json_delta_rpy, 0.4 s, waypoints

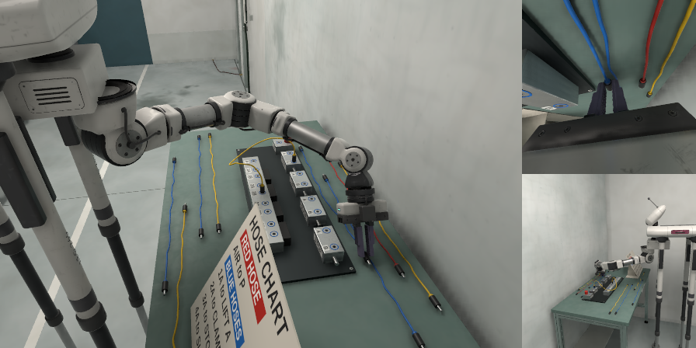R 773 -198 28, -7 -57 -82, 99 -11 0, 12. Base. Camera 401 -722 648, 18 82 -55, 97 -23 -2

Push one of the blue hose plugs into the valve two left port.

{"arm": {"position": {"x": 25.6, "y": 44.2, "z": 94.3}, "rotation": {"roll": 17.3, "pitch": -3.8, "yaw": -11.6}, "grip": 0.00}, "base": {"forward": -0.1, "left": -0.1, "turn_left": 0.0}}
